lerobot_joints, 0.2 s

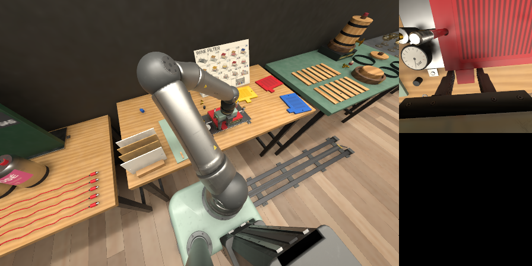R joints -25 46 -70 128 57 52 98, 368 -201 52, -3 0 -100, -1 -100 0, 42. Torso joints 497. Base. Camera -3 121 676, 51 -23 -83, -41 -91 0
{"j1.pos": -25.4, "j2.pos": 45.5, "j3.pos": -70.2, "j4.pos": 128.1, "j5.pos": 57.2, "j6.pos": 51.6, "j7.pos": 98.1, "grip.pos": 39, "t1.pos": 496.9, "forward.pos": 0.0, "left.pos": 0.0, "turn_left.pos": 0.0}

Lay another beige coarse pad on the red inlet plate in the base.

{"j1.pos": -25.5, "j2.pos": 45.5, "j3.pos": -70.2, "j4.pos": 128.2, "j5.pos": 57.3, "j6.pos": 51.4, "j7.pos": 98.1, "grip.pos": 44, "t1.pos": 496.9, "forward.pos": 0.0, "left.pos": 0.1, "turn_left.pos": 0.0}
